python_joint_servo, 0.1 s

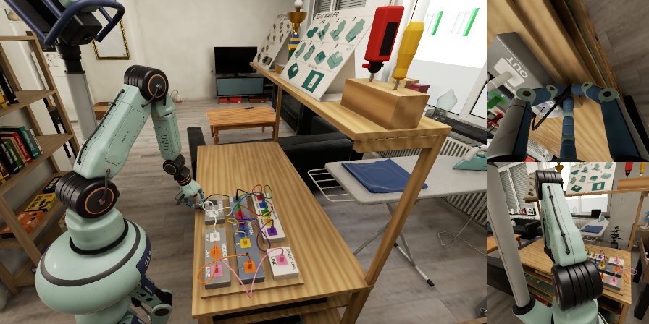R joints -51 36 135 -108 21 40, 287 260 857, 34 -2 -94, -43 89 -17, 14, tips 0 -16 145, 13 8 144, -11 8 145. Torso joints 316. Base. Camera 358 -597 1580, 13 86 -50, 99 -15 0
arm.servo_j([-0.889, 0.625, 2.364, -1.885, 0.361, 0.701])
arm.gripper.move(0.014)
arm.move_thumb(0.000, -0.016, 0.145)
arm.move_index(0.013, 0.008, 0.144)
arm.move_middle(-0.011, 0.008, 0.145)
torso.move(0.316)
base.move(0.000, 0.000, 0.000)

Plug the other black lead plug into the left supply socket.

arm.servo_j([-0.896, 0.584, 2.376, -1.803, 0.354, 0.620])
arm.move_index(0.013, 0.008, 0.145)
arm.move_middle(-0.011, 0.007, 0.145)
